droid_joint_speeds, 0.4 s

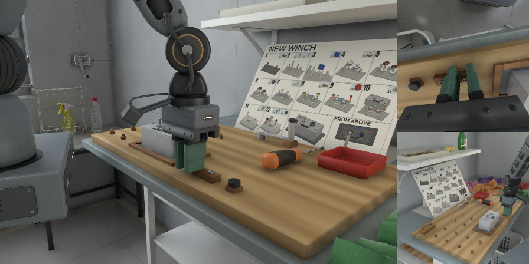R joints 20 19 129 0 33 -40, 386 -118 45, 0 0 -100, -33 94 0, 16. Torso joints 449. Camera 234 -589 219, 33 92 -24, 94 -34 0

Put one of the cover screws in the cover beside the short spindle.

[0.00, 0.00, 0.02, -0.01, -0.03, 0.01, 1.00, 0.000]
